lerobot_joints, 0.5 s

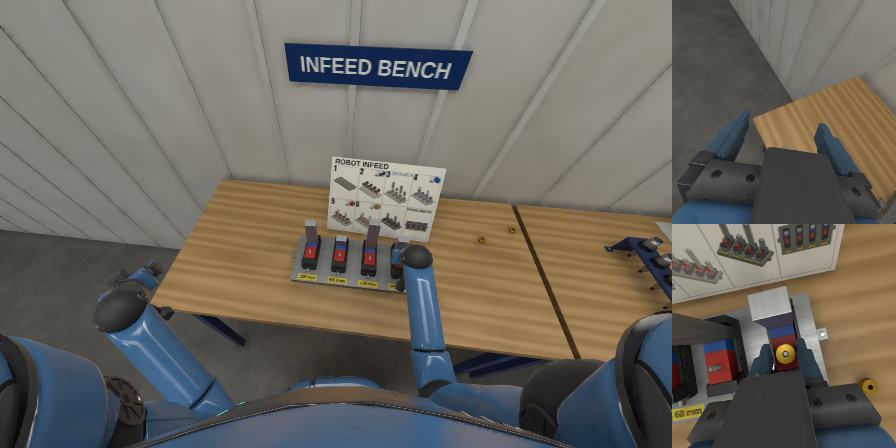R joints 1 -2 107 -5 -76 10, 527 -245 86, 48 -9 -87, -20 -98 0, 35. L joints 43 -10 138 0 -75 4, 392 507 265, 59 55 -60, 71 -70 5, 94. Torso joints 783. Base. Camera 105 -2 851, 61 -2 -79, -3 -100 0
{"right_j1.pos": 1.4, "right_j2.pos": -2.1, "right_j3.pos": 107.3, "right_j4.pos": -4.8, "right_j5.pos": -76.0, "right_j6.pos": 9.9, "right_grip.pos": 37, "left_j1.pos": 43.0, "left_j2.pos": -9.7, "left_j3.pos": 137.6, "left_j4.pos": -0.1, "left_j5.pos": -74.6, "left_j6.pos": 3.8, "left_grip.pos": 100, "t1.pos": 782.6, "forward.pos": 0.0, "left.pos": 0.0, "turn_left.pos": 0.0}

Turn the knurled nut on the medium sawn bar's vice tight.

{"right_j1.pos": 16.1, "right_j2.pos": 4.7, "right_j3.pos": 99.2, "right_j4.pos": 25.7, "right_j5.pos": -88.4, "right_j6.pos": -57.1, "right_grip.pos": 37, "left_j1.pos": 42.9, "left_j2.pos": -9.7, "left_j3.pos": 137.5, "left_j4.pos": -0.2, "left_j5.pos": -74.6, "left_j6.pos": 3.8, "left_grip.pos": 100, "t1.pos": 782.6, "forward.pos": 0.0, "left.pos": 0.2, "turn_left.pos": 0.0}
